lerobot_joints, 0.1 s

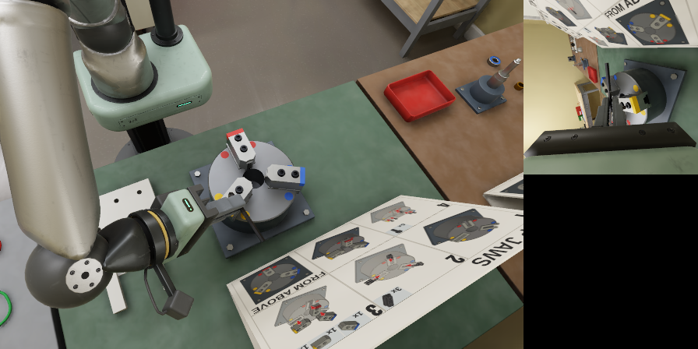R joints 7 30 -7 94 57 92 -38, 541 76 167, -13 86 -49, 4 -49 -87, 5. Torso joints 430. Base. Camera 692 3 618, -36 27 -89, 45 89 9
{"j1.pos": 6.9, "j2.pos": 29.8, "j3.pos": -7.4, "j4.pos": 93.6, "j5.pos": 57.1, "j6.pos": 91.9, "j7.pos": -38.4, "grip.pos": 5, "t1.pos": 430.1, "forward.pos": 0.0, "left.pos": 0.0, "turn_left.pos": 0.0}

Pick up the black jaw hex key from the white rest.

{"j1.pos": 7.1, "j2.pos": 30.0, "j3.pos": -7.3, "j4.pos": 94.3, "j5.pos": 57.7, "j6.pos": 91.5, "j7.pos": -38.7, "grip.pos": 0, "t1.pos": 430.1, "forward.pos": 0.0, "left.pos": 0.1, "turn_left.pos": 0.0}
